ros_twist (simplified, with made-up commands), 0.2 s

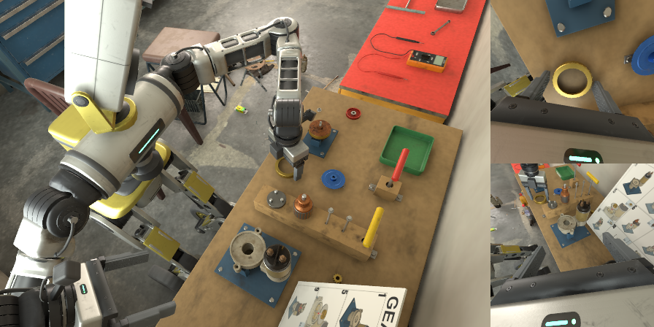R 313 -243 216, 47 67 -58, 88 -40 25, 110. L 373 185 16, 0 0 -100, 85 -52 0, 81. Base. Camera 559 -257 731, -34 46 -82, 88 46 -11

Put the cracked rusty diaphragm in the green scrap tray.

right_twist: {linear: {x: 0.000, y: 0.000, z: 0.000}, angular: {x: 0.00, y: 0.00, z: 0.00}}
right_gripper: {position: 0.110}
left_twist: {linear: {x: 0.003, y: 0.004, z: 0.112}, angular: {x: -0.01, y: -0.06, z: -0.13}}
left_gripper: {position: 0.081}
cmd_vel: {linear: {x: 0.000, y: 0.000}, angular: {z: 0.00}}
